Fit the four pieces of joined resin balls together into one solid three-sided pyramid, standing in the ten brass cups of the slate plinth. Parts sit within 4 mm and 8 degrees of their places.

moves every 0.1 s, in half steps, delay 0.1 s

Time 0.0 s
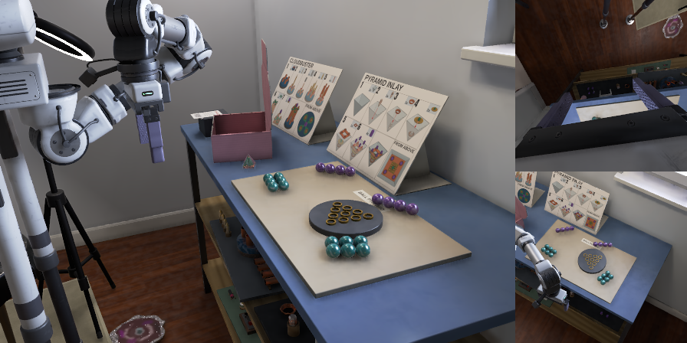C523 R448569447500600500461500592110e456536533

hold
B502498500
B508491500
B516483500
B524474500
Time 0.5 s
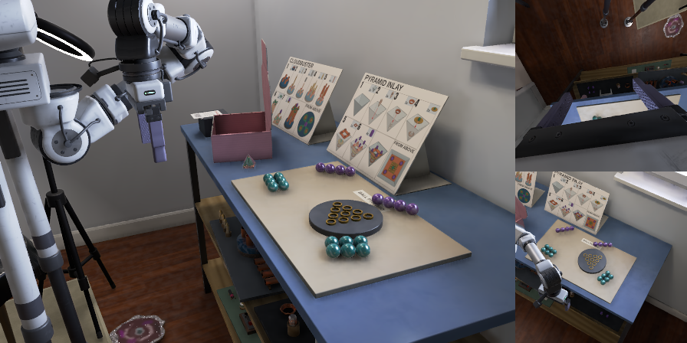C523 R450569446501600500461500592110e458536533

B530468500
B534464500
B536462500
B535462500
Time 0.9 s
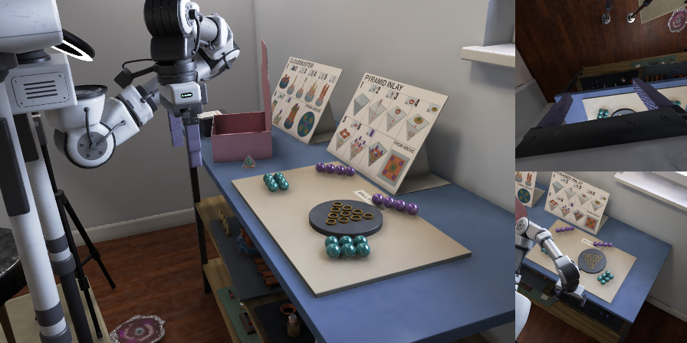C523 R468569438501600500461500592110e474536526

B533464500
B529468500
B523475500
B516483500
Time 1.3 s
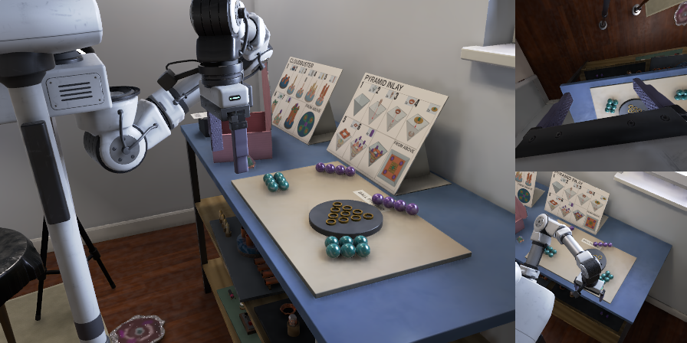C523 R486569430500600501461500592110e493536517

B508492500
hold
hold
hold
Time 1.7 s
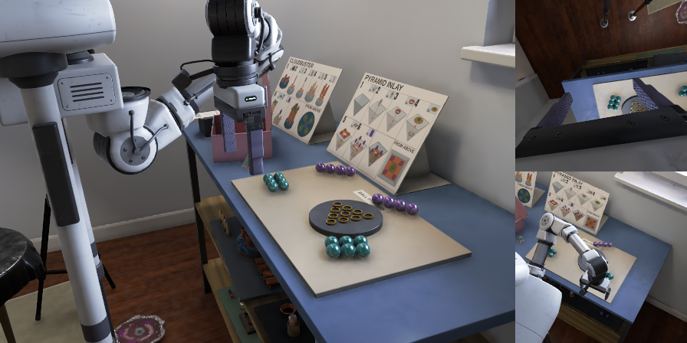C523 R490569428500600500461500592110e498536515

hold
hold
hold
R502502509500490500460
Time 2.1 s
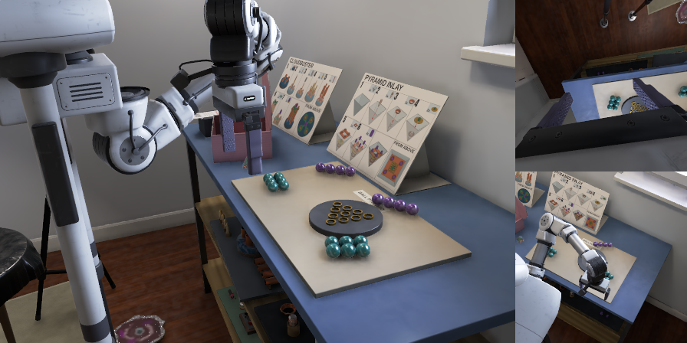C523 R490569428500600500461500592110e498536515

R510504521500478500460
R517508541500468500460
R523514557500464500500
R530520572500460500500
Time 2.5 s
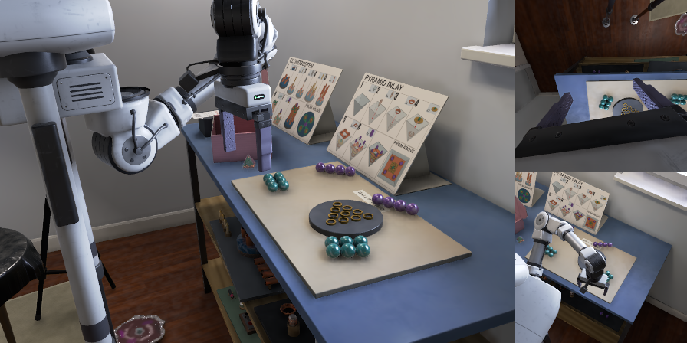C523 R493570434500600500446500584110e495536520

R535524581500460500500
R536524585500460500500
R536526585500460500500
R536526585500460500460
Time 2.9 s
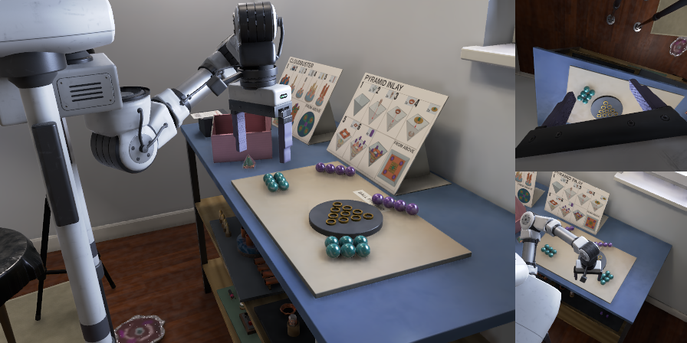C523 R500575451500600500424500565091e485541535

R536526585503460500473e426504555
R536526585503460500500e417486548
R536526585502460499500e425494541
R538526584500460500500
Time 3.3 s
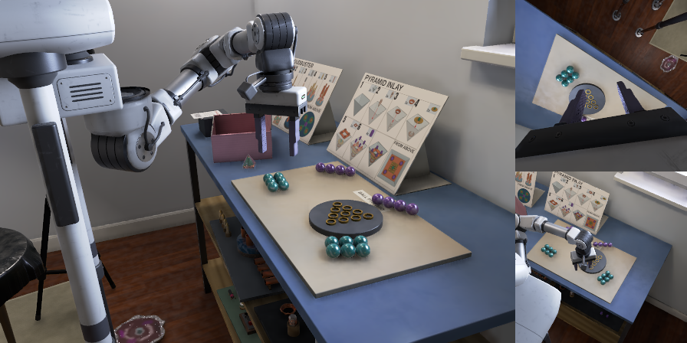C523 R507581469500600501408499540057e470543547

R536528582500460500500
R536528582500462500500
R535528583502462499500
R536528585502460499500
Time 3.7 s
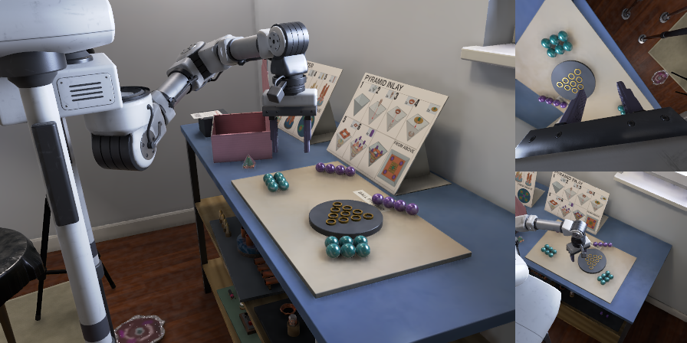C523 R515587487499600500401499512057e459547553

R538528584500460500500
R538528584500460500500
R535528583502460499500
R535528583502460499500
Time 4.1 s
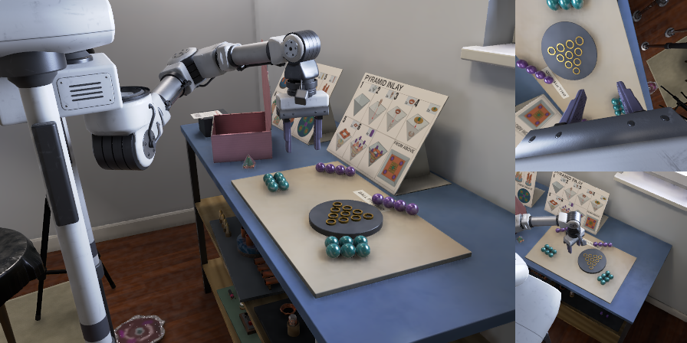C523 R522593505499600500402499482057e451551557

R536530585500460500500
R538532584500460500500
R536530582502460499500
R535530583502460499500
